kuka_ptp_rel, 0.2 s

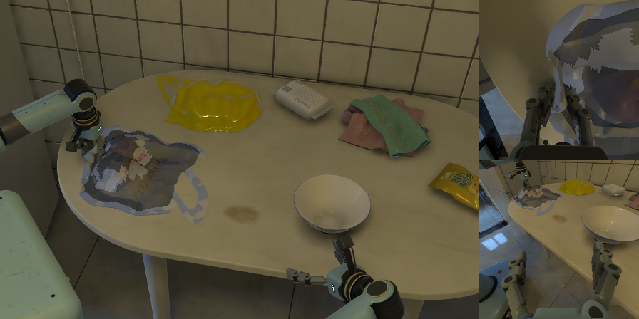R joints 55 6 55 70 -97 103, 644 -89 120, 3 91 -42, 100 -3 -1, 104. L joints 13 63 89 59 -92 36, 427 594 10, 7 6 -100, 60 -80 -1, 12. Torso joints 321. Camera 15 -733 1234, 41 61 -68, 83 -55 1

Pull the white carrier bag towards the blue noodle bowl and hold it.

R: PTP_REL {A1 -0.11, A2 0.03, A3 0.24, A4 0.05, A5 -0.03, A6 0.10}
L: PTP_REL {A1 -0.82, A2 1.10, A3 0.57, A4 1.30, A5 0.98, A6 0.58}
L: GRIP(6.0)
